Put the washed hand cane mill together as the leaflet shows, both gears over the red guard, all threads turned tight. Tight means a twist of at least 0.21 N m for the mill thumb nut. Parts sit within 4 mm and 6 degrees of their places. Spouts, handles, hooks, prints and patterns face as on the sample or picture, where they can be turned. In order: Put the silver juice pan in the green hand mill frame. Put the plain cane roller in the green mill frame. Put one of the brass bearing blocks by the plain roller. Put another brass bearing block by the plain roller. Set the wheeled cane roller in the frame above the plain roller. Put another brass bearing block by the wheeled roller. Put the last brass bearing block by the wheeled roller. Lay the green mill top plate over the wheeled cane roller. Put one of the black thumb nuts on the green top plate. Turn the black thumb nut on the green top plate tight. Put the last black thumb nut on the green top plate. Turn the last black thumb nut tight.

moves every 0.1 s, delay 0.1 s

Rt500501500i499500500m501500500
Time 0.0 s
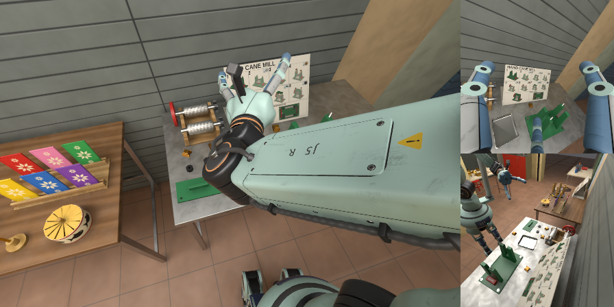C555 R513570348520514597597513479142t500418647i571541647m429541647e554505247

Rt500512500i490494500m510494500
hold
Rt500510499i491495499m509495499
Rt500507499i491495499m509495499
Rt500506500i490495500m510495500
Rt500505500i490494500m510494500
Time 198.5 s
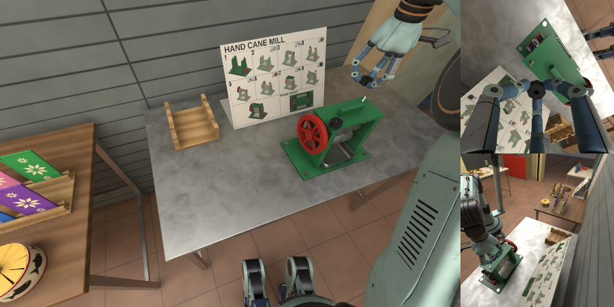C555 R597582373499600500425500434025t500478646i517510646m482510646e568528291

R511510500
R504508500
R502504501
Ri492493496m509494496
hold
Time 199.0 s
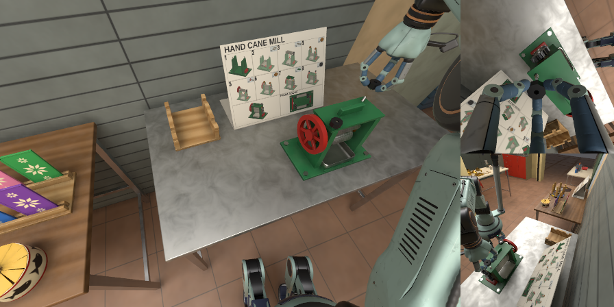C555 R600585373500600500426500433025t500478646i517510646m482510646e569529292

hold
R500503500
R500507500
R500510500
R500512500500500499500
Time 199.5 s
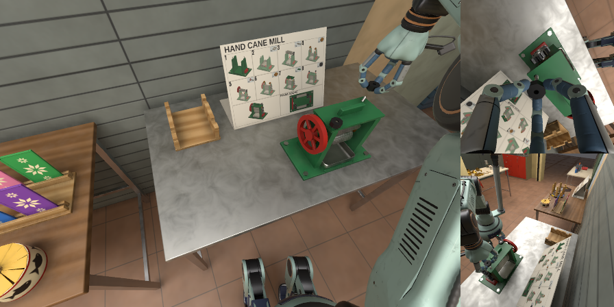C555 R600588373500600500426500433025t500478646i518509646m482510646e569528291

R500511500
R500508500
R501504500501500500500
hold
hold
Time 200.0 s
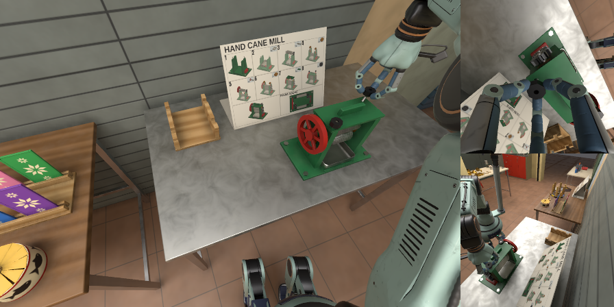C555 R600591373501600501426501433025t500478646i518509646m482510646e568528291

hold
Ri491495496m508493496
R500502500
R500504500
R500505500
R500505500
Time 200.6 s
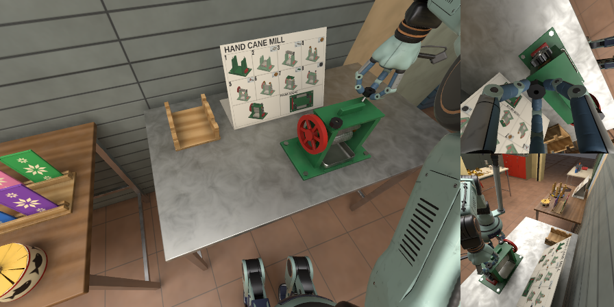C555 R600592373501600501426501433025t500478646i517510646m482510646e568528291

R500506500
R500505500
R500504500
R500504500
R500504500
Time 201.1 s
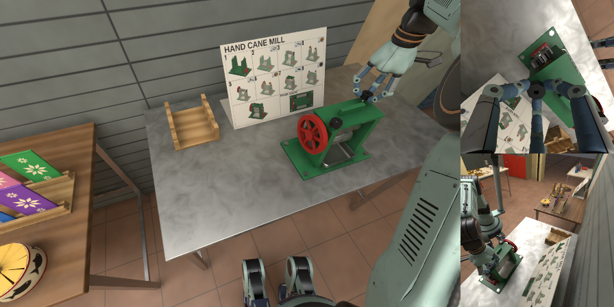C555 R600595373501600501426501433025t500478646i517510646m481510646e568528291

R500503501
hold
R500500500i492493496m509494496
hold
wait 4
R502500502499500500500t500511495i489491494m512492494
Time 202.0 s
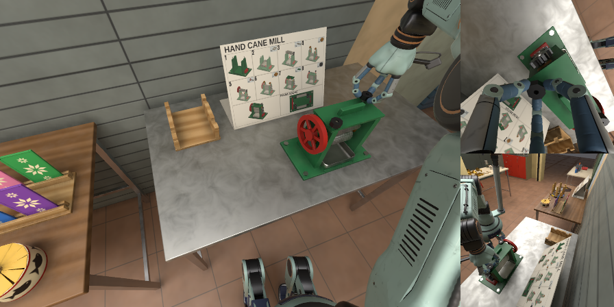C555 R600595373501600501426501433025t500478646i517510646m482510646e568528291

R502500503498504501500t500519491i479486487m522487487
R502500503499522501500t500525486i472481479m529482479
R502500502500541500500i471481478
R501500501500550499500m527479479
R501500501500553499500
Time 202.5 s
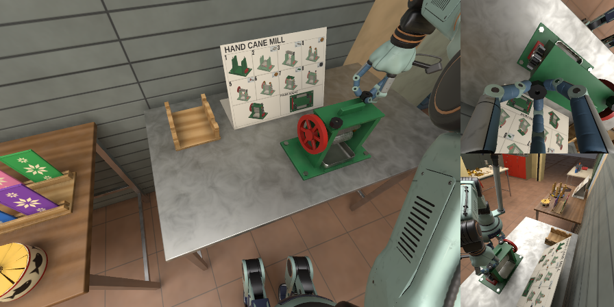C555 R600596373500600499403500477023t500481645i517510646m484512645e569530293

R501500501501554500500i470481478
R502500501501554500500
R502500501500553500500
R502500502500554499500
R502500501500552499500
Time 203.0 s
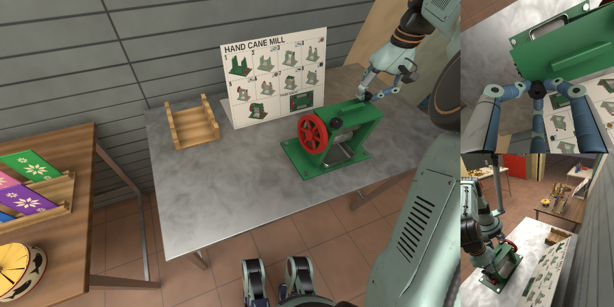C555 R600596373500600499427501569023t500480645i518509646m484511645e569530293

R502500501501553499500i469482478m525479480
R502500501501553500500
R502500501501553500500
R502500501500553500500
R501500501500552499500
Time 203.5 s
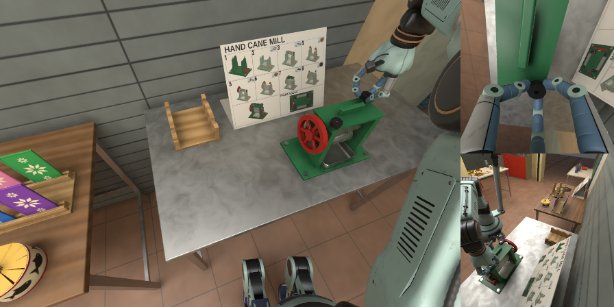C555 R600596374500600499517501599023t500479645i518508646m484510645e569530293

R501500500500553499500i469484479m525480481
R501500500501553500500
R501500500501553500500
R501500500500553500500
R501500501500552500500
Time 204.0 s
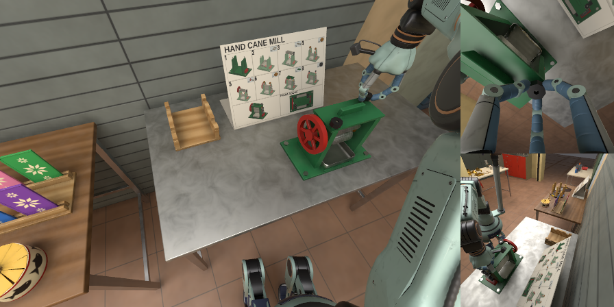C555 R600596374500600499592500539023t500479645i516509646m483510646e569530293

R501500501500552499500
R500500500500552499500i472483480m527481480
R500500500500552500500
R500500500501552500500
R500500501500553499500
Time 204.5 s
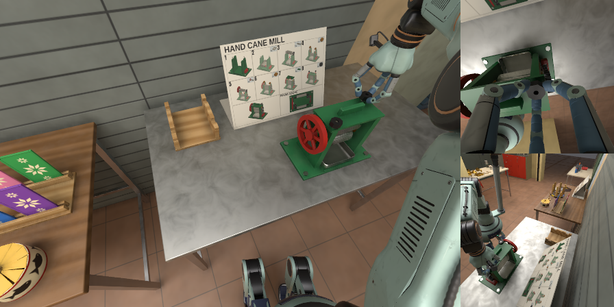C555 R601596373500600499584500446023t500479645i515510646m482509646e569530293

R500500501500553499500i474482480m528481479
R500500501501552500500
R500500501501552500500
R500500502500548500500
R500500502500530500500
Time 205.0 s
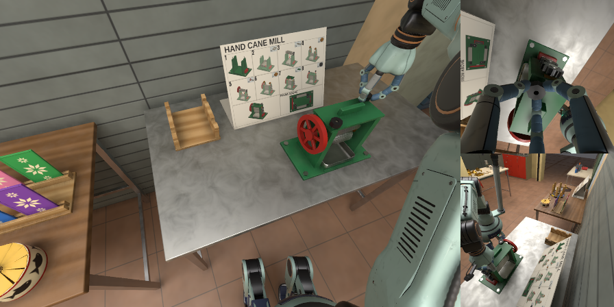C555 R601596373500600499503499400023t500480645i515510646m482509646e569530293

R500500502500511499500i474480480m529481479
hold
hold
R500499502t500519491i479485486m522485486
R499497502501496500500t500506497i492494496m508494496
R499497502500477500500t500499500i501500500m499500500
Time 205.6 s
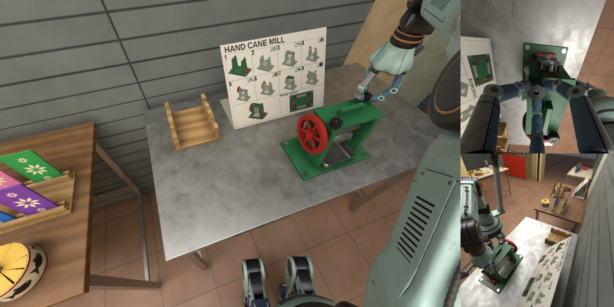C555 R600596373500600499493499400024t500480645i516510646m482510646e569529293

R499496502500457500500t500497500i502501500m498501500
R499496502500447500500t500497500m498501500
R500497501500446501500i501499499
R500499500500446501500t500501500
R501500500500446500500t500501500
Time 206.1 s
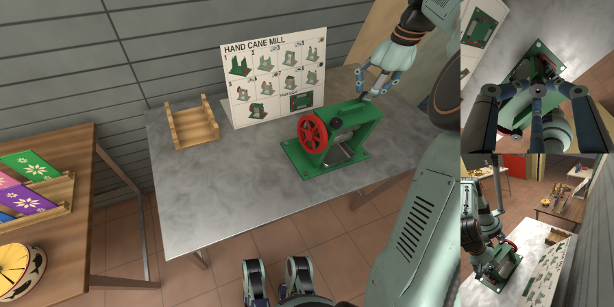C555 R600594374500600499569499428031t500476645i519512646m478511647e569530293

R500500500500446500500m501500499
R500501500500448500500t500499500i503501500m500501499
R500501500500446500500m499501500
R500500500499445500500
R500499500499447500500t500499500
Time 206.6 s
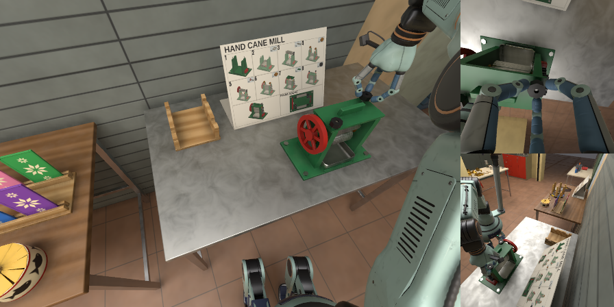C555 R600595374500600500599500511033t500477645i521513646m478512646e569529293

R500500500500447500500t500498501i501500500
R500500499500446501500
R500500499499446501500
R500500500500446500500
R500500501500446500500m500501500
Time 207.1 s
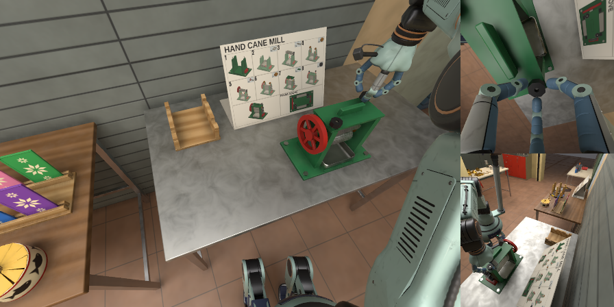C555 R600594373500600499535501594035t500474646i522513646m477512646e569529292

R500500500500446500500t500499500
R500501500500447500500
R500500500500447500500
R500499500499447500500
R500500500499447500500
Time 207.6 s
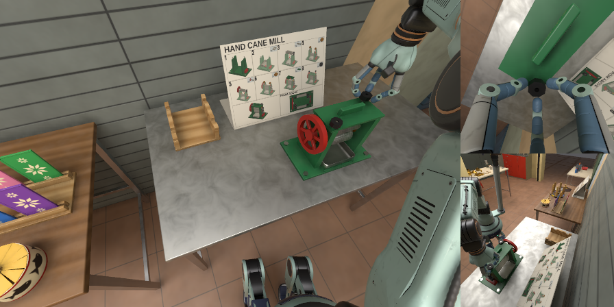C555 R600594374500600499439501579036t500473646i522513646m478513646e569530293

R500501500500446500500
R500500500500446500500
R500500500500446500500
R500501500500447500500
R500501500500446500500t500504500i497498500m503498500
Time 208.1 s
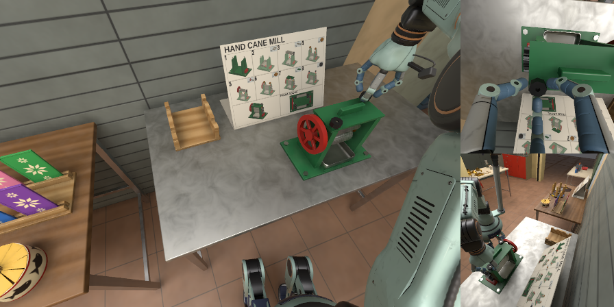C555 R600595374500600499400500490036t500473646i522513646m478513646e569529293

R500501500500446500500
R500502500500450500500t500504500i497498500m503498500
R500502500500468500500t500504500i496498500m504498500
R500501500500493500500t500504500i501500500m504498500
R500501500500521500500t500504500m499500500
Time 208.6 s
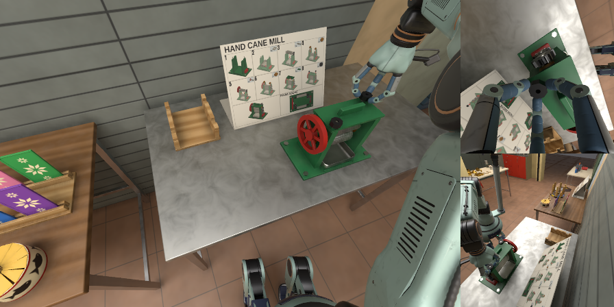C555 R600595374500600499436500423028t500479646i519513647m481511647e569529293

R501501500500542500500t500504498i493495497m506496497
R501501500500551500500t500513494i481488491m518489490
R500500500500555500500t500521488i471484482m527484482
R500500500500555500500t500524486i468482478m530483479
R500500500500554500500m529485480
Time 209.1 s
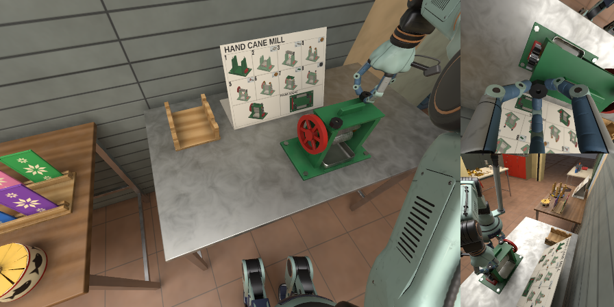C555 R600596374500600499400500495023t500481646i519510646m483509645e569530293

R499499500500553500500
R499499500500554500500
R499499500500554500500
R499499500500554500500
R499499501501554499500
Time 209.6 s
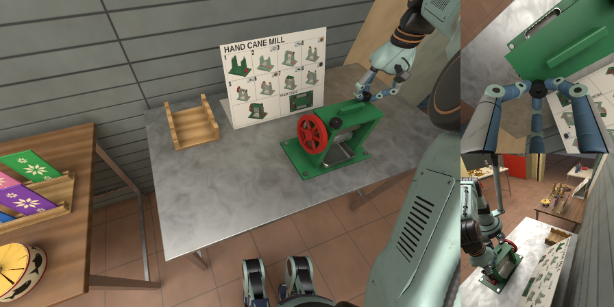C555 R600596373500600499443501582023t500481646i519510646m484508645e569530293

R498499501501553499500
R498499501501553500500
R499499502500553500500
R499499502500553500500
R499499502501554500500
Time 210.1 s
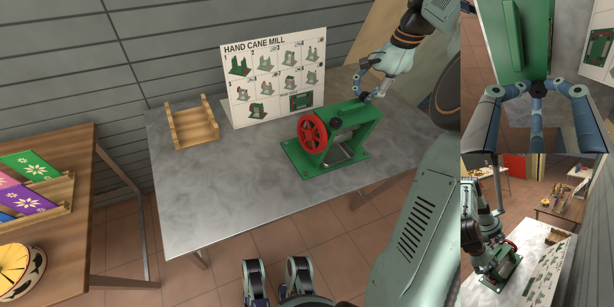C555 R600596373500600498539501592023t500481646i519510646m483508645e569530293

R499499502501553499500
R499499503500554499500
R500499503501553500500
R500500503501554500500
R500500502501554499500i471482479m531488480
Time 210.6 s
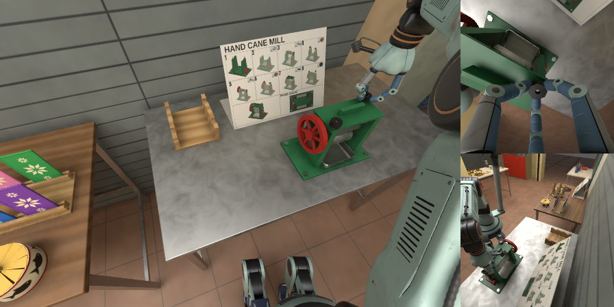C555 R600596373500600499599500517023t500481646i518511646m482507645e569529293

R501499502500555499500
R501499502500553500500
R501500502501554500500
R501500502501554499500
R502499502500554499500i471481479m531488480
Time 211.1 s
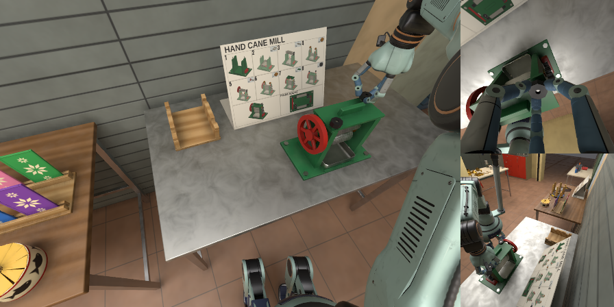C555 R600596373500600499566499425023t500481645i518511646m483508646e569529293

R502499502500554500500
R502500501501551499500
R502500501501531499500
R502499501500511500500
hold
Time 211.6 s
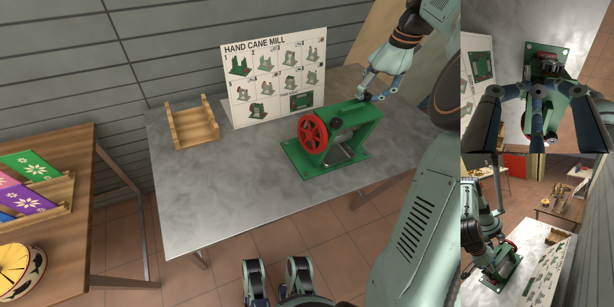C555 R600596374500600499494499400023t500482645i519510646m483509646e569530293

hold
R502498499t500518491i476484485m523489486
R502497498500496500500t500506497i491494496m509496496
R502497499500477500500t500499500i501501500m499501500
R502496499501457500500t500498500i503502500m498502500
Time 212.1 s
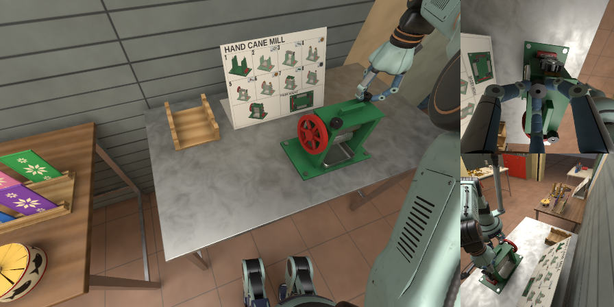C555 R600596373500600499507499400026t500480646i519511646m481508646e569530293

R502496499501448500500t500497500i504501500m498503500
R501497499500445500500i503501500
R500499500500445500500t500499499i501500500
R500500500500445500500
R500500500500446500500
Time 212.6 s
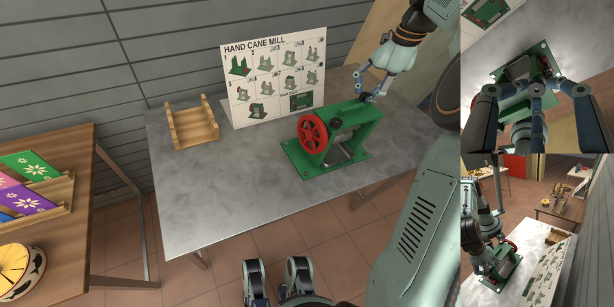C555 R600595373500600499588500452033t500476645i523512646m479511646e569529292

R500500500500446500500m499501500
R500500500500447500500
R500500500499446500500
R500500500499447500500
R500500500500447500500t500499501i500501500
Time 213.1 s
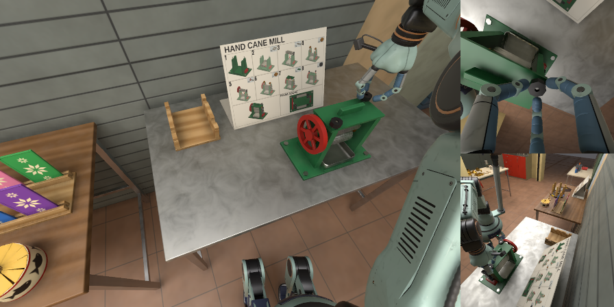C555 R600595373500600499587500549033t500476645i522512646m478512646e569529292

R501500500500446500500t500498501m499501500
R501500500500446500500
R500500500499446500500
R499499500499448500500
R500500500500447501500t500499500
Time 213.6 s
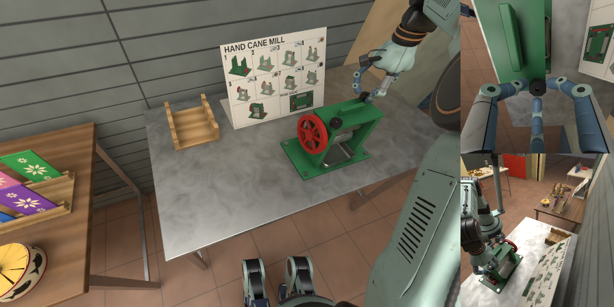C555 R600594373501600499505501600036t500475646i522513646m477513646e569529292

R500500500500446501500
R500500500500446500500
R500500500500446500500
R500500500500447500500
R500500500500447500500
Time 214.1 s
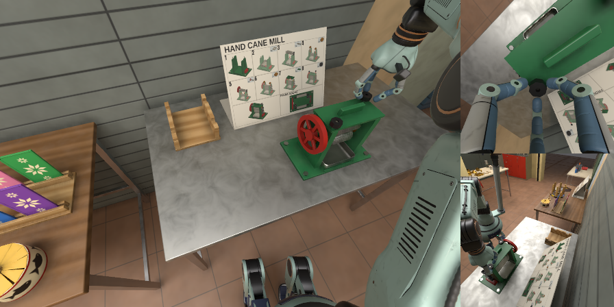C555 R600594373500600499418500557036t500474646i522513646m477513646e569529292

R500500500500446500500
R500500500499447500500
R500501500500447500500
R500502500500446500500t500504500i496498500m504498500
R500501500500447500500
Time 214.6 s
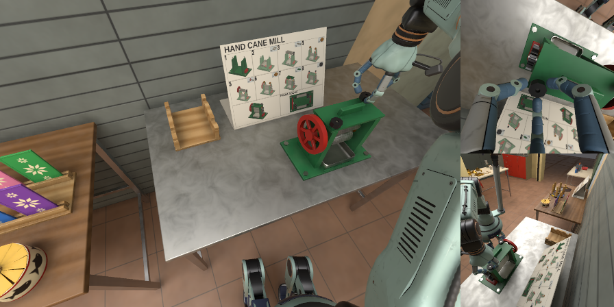C555 R600595373500600499408500461035t500475646i522513646m478513646e569529292

R500502500500449500500t500504500i496498500m504498500
R500502500500468500500t500504500i496497500m504498500
R500501500500492500500t500504500i496497500m500501500
R500501500500521500500t500503499i495496498m507497498
R500501500500543500500t500512494i483490490m519491490
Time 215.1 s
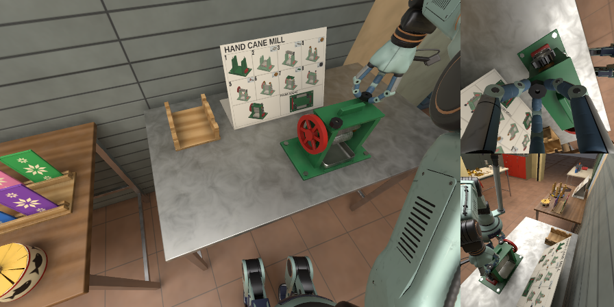C555 R600595373500600499427499432027t500479647i518510647m480511647e569529292

R500501500500552500500t500519490i475486483m526485484
R500501500500554499500t500521489i472486481m527484482
R500500500500553499500t500523488i470485479m529483480
R500500500500553500500t500523487i468484478m530482479
R500500500500554500500
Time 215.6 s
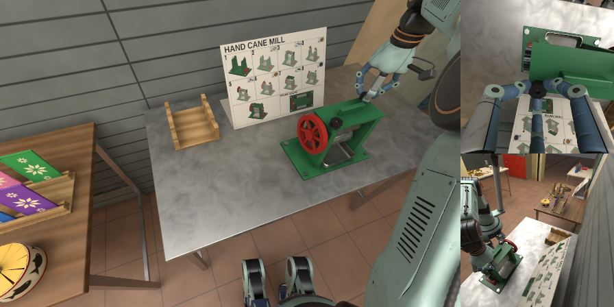C555 R600596373500600499403501525024t500480646i518509646m483510646e569529292

R500500500500553500500m529483479
R500500500501554500500
R500500500501554500500
R500500500500553500500
R501500501500553500500
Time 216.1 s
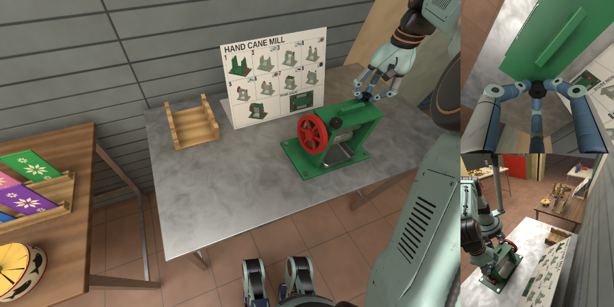C555 R600596373500600499469501595023t500480645i517510646m482509646e569529292

R501500501500555499500
R501500500500555499500
R501500500500554500500
R501500500500553500500
R501500500500553500500
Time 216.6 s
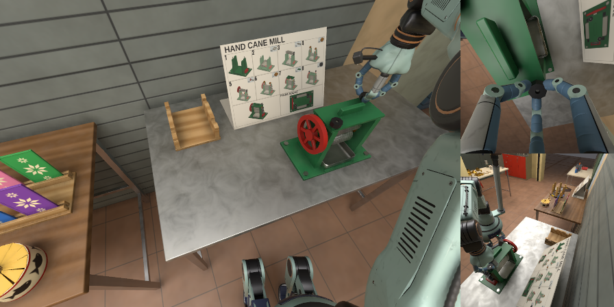C555 R600596373500600499565501576023t500480645i517509646m482509646e569529292

R501500500500553499500
R501500500500554499500
R501500500500553499500
R502500500501553500500i468484477m530485480
R502500500501553500500
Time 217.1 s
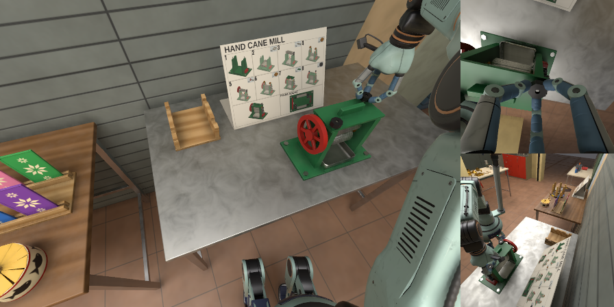C555 R600596373500600499599500487023t500480645i517510646m482509646e569529292

R501500500500555500500
R501500500500554500500
R501500499500553499500
R501500499500553499500
R501500499500555500500
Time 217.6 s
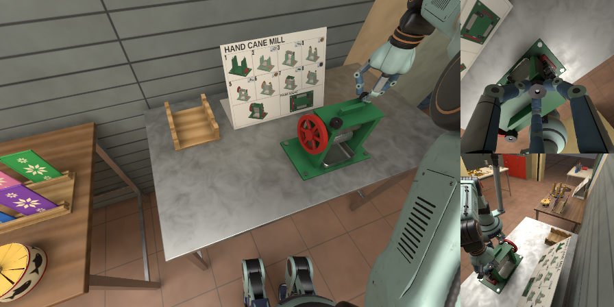C555 R600596373500600499542499409023t500480645i517510646m482509646e569529292

R501500499500551500500
R501500499500532500500
hold
hold
hold
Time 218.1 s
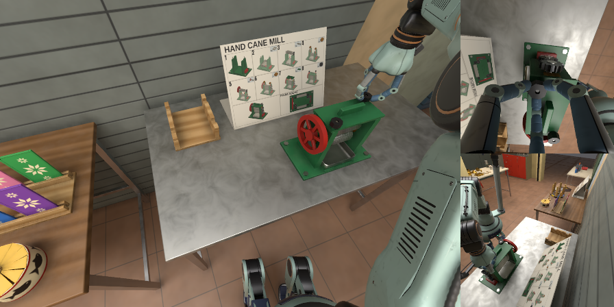C555 R600596373500600499494499400023t500480645i517510646m482509646e569529292

Rt500512495i483491491m517493492
R500499499500496500500t500499500i499500500m501500500
R500498499500477500500t500498500i502501500m498501500
R500498499499457500500t500497500i503502500m497502500
R500498500499448500500
R500498500500447500500
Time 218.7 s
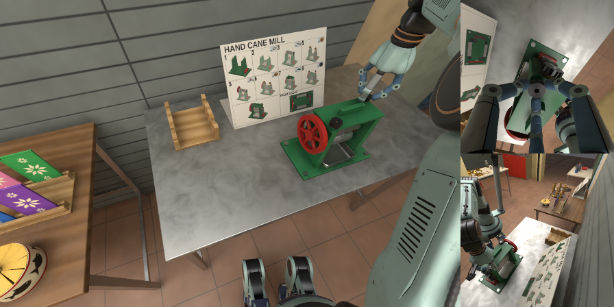C555 R600595373500600499545499411031t500476646i520512646m478510646e569529292

R500499500500447500500
R500500500500447500500
R500500500500446501500i502501500m500501500
R500500500500446501500t500499500
R500500500500446500500t500498500m499502500
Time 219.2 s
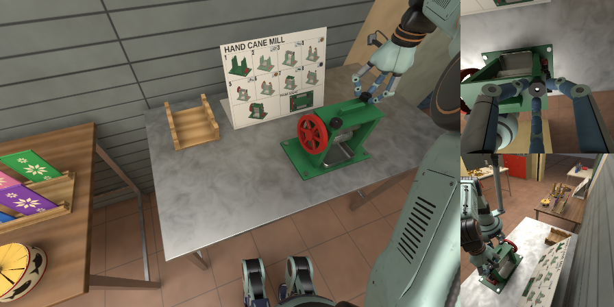C555 R600595373500600499600500492033t500476646i522513646m478511646e569529292

R500500500500447500500
R500500500499447500500i501500500
R500500500499447500500
R500500500500447500500
R500500500500447500500
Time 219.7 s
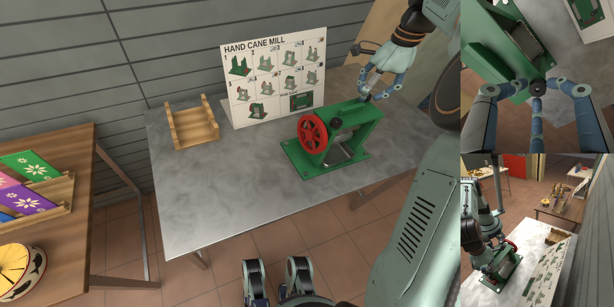C555 R600595373500600499561500579036t500474646i523513646m477513646e569529292

R500500500500447500500
R500500500500447500500
R500500500499446500500
R500500500499446500500
R500500500500447500500
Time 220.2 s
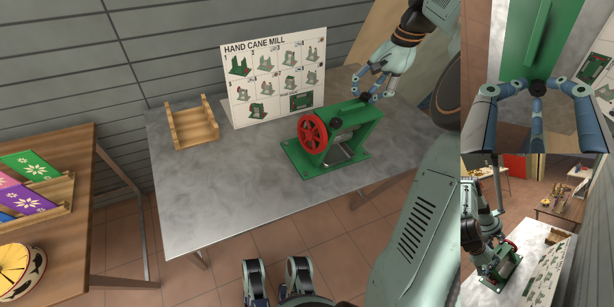C555 R600595373501600499466501594036t500474646i523513646m477513646e569529292

R500500500500446500500
R500500500499446500500
R500500500499447500500
R500500500500446501500
R500500500500447501500
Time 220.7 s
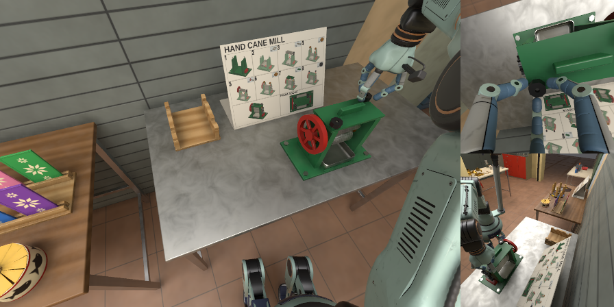C555 R600595373500600499402500520036t500474646i523513646m477513646e569529292

R500501500500447500500
R500501500500447500500t500504500i496498500m504498500
R500501500500447500500
R500502500500450500500i496498500m504498500
R500502500500469500500t500504500i496498500m504498500
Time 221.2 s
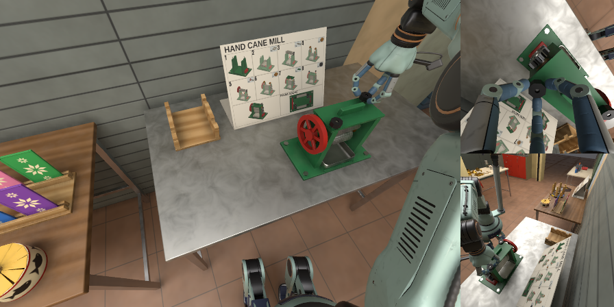C555 R600595373500600499429499430029t500477646i519511646m480511646e569529292

R500502500500492500500t500499500i496498500m500501500
R500501500500521500500t500503499i495496498m506498498
R500501500500543500500t500513494i483489490m519490490
R500501500500551500500t500523488i472485481m529483481
R500500500500554500500t500523488i471486481
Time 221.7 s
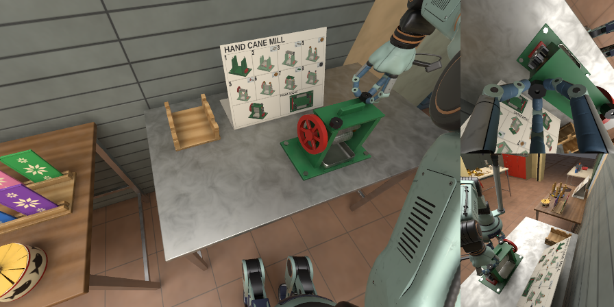C555 R600596373500600499406500465024t500479646i518508646m483511646e569529292

R500500500500554499500t500524487i469485479m529482479
R500500500500554499500i469485478
R500500500500554500500m529481479
R500500500501555500500t500518491i474490485m522484485
R500500500501554500500t500519491m522483485
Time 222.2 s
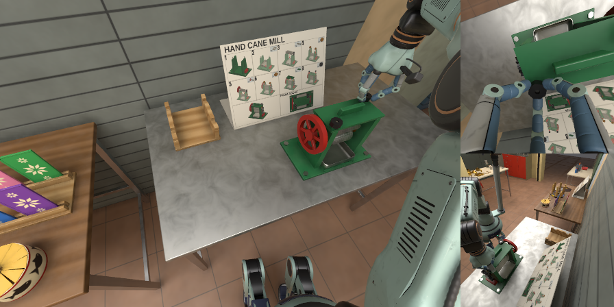C555 R600596373500600499421501561024t500480645i518508646m483511646e569529292

R500500500500554500500t500521489i471488482m525482482
R500500500500553500500t500524487i469486479m529481479
R500500500500554500500i469485478
R501500500500553500500
R501500500500554500500t500523487
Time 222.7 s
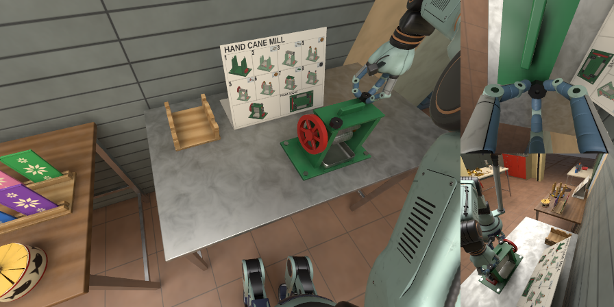C555 R600596373500600499510501600024t500480645i517510646m482509646e569529292

R501500500500554499500
R501500500500553500500
R501500500500554500500
R501500499500555500500
R501500499500554499500
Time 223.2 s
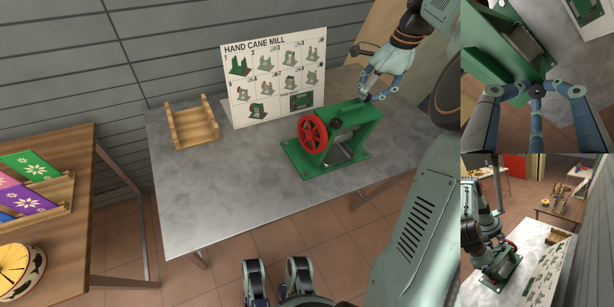C555 R600596373500600499590501544024t500480645i516510646m482508646e569529292

R501500499500553499500
R501500499500554500500i470484479m530484479
R501500499501554500500
R500500499500553499500
R500500499500554500500
